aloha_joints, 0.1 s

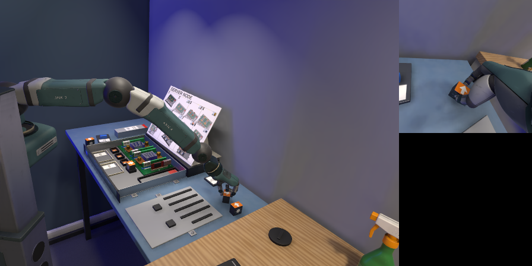R joints 80 76 56 10 20, 212 -740 888, 21 -3 -98, -11 -99 0, 12, tips 15 28 124, 16 65 126, 7 44 66. Torso joints 766. Base. Camera -711 -636 1548, 92 3 -40, 8 -99 9
[1.403, 1.325, 0.971, 0.166, 0.351, 0.12, 0.015, 0.028, 0.124, 0.016, 0.065, 0.126, 0.007, 0.044, 0.066, 0.766, 0.000, 0.000, 0.000]

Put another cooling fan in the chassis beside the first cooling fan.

[1.402, 1.289, 1.003, 0.168, 0.351, 0.00, 0.018, 0.052, 0.116, 0.019, 0.041, 0.117, 0.007, 0.045, 0.065, 0.766, 0.000, 0.000, 0.000]
